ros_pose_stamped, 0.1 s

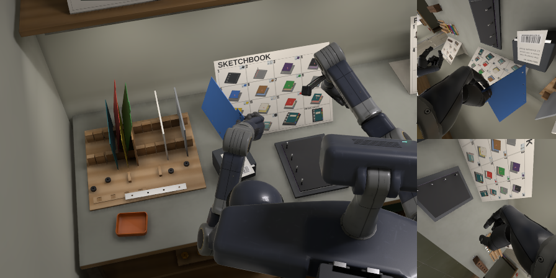R 621 19 290, -10 -65 -75, 73 47 -50, 9, tips 15 30 124, 15 64 126, 6 44 74, -10 40 66, -21 39 60. L 507 325 263, 75 56 -35, -38 80 46, 0, tips 17 -45 122, 20 -56 124, 1 -51 124, -10 -40 66, -22 -39 59. Base. Camera -494 141 1422, 61 18 -77, 23 -97 -4
right_pose: {position: {x: 0.6213, y: 0.0188, z: 0.2896}, orientation: {x: 0.387, y: 0.852, z: -0.338, w: 0.096}}
right_gripper: {position: 0.0091}
right_thumb: {thumb_x: 0.0149, thumb_y: 0.0296, thumb_z: 0.1242}
right_index: {index_x: 0.0152, index_y: 0.0636, index_z: 0.1255}
right_middle: {middle_x: 0.0064, middle_y: 0.0438, middle_z: 0.0741}
right_ring: {ring_x: -0.0096, ring_y: 0.0400, ring_z: 0.0662}
right_little: {little_x: -0.0213, little_y: 0.0393, little_z: 0.0596}
left_pose: {position: {x: 0.5065, y: 0.3245, z: 0.2628}, orientation: {x: -0.052, y: 0.821, z: 0.311, w: 0.475}}
left_gripper: {position: 0.0000}
left_thumb: {thumb_x: 0.0175, thumb_y: -0.0449, thumb_z: 0.1220}
left_index: {index_x: 0.0199, index_y: -0.0564, index_z: 0.1238}
left_middle: {middle_x: 0.0013, middle_y: -0.0513, middle_z: 0.1242}
left_ring: {ring_x: -0.0097, ring_y: -0.0404, ring_z: 0.0658}
left_little: {little_x: -0.0215, little_y: -0.0388, little_z: 0.0593}
base: {forward: 0.0000, left: 0.0000, turn_left: 0.000}

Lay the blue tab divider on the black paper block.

right_thumb: {thumb_x: 0.0149, thumb_y: 0.0299, thumb_z: 0.1242}
right_index: {index_x: 0.0155, index_y: 0.0637, index_z: 0.1257}
right_middle: {middle_x: 0.0064, middle_y: 0.0437, middle_z: 0.0741}
right_ring: {ring_x: -0.0096, ring_y: 0.0400, ring_z: 0.0658}
right_little: {little_x: -0.0211, little_y: 0.0393, little_z: 0.0597}
left_pose: {position: {x: 0.5095, y: 0.2757, z: 0.2411}, orientation: {x: -0.014, y: 0.810, z: 0.372, w: 0.453}}
left_thumb: {thumb_x: 0.0214, thumb_y: -0.0702, thumb_z: 0.1077}
left_index: {index_x: 0.0198, index_y: -0.0399, index_z: 0.1163}
left_middle: {middle_x: 0.0039, middle_y: -0.0427, middle_z: 0.1194}
left_ring: {ring_x: -0.0098, ring_y: -0.0404, ring_z: 0.0659}
left_little: {little_x: -0.0208, little_y: -0.0395, little_z: 0.0594}
base: {forward: 0.0001, left: -0.0002, turn_left: 0.000}
